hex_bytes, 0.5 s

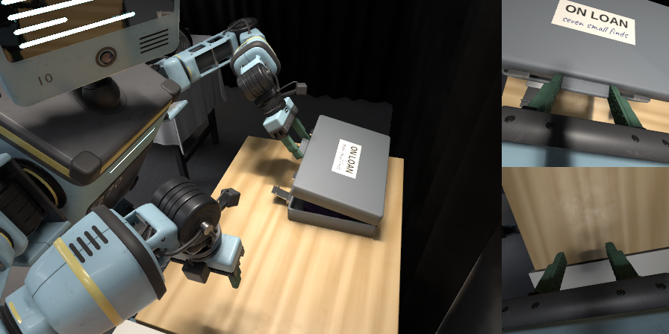R -95 529 352, 6 98 18, 95 0 -32, 61. L 99 547 750, 54 82 -19, -34 0 -94, 70. Base. Camera 667, -4 63 77, 100 7 0

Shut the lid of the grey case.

80080080080080080073264B80799A7FE7917FC65A800800800
